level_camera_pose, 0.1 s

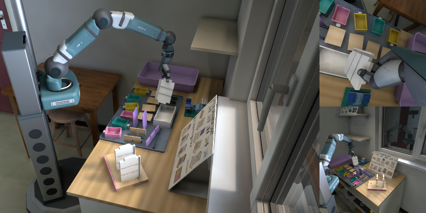R 91 732 1347, 48 79 -37, -62 61 49, 0, tips 41 44 119, 21 51 123, 6 41 64. Base. Camera 948, 3 56 83, 100 -5 0
R523683587548579463438561549000t500500500i500500500m500500500 B500500500

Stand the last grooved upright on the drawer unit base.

R515677572537579452452561563000t488505500i500497499m500500501
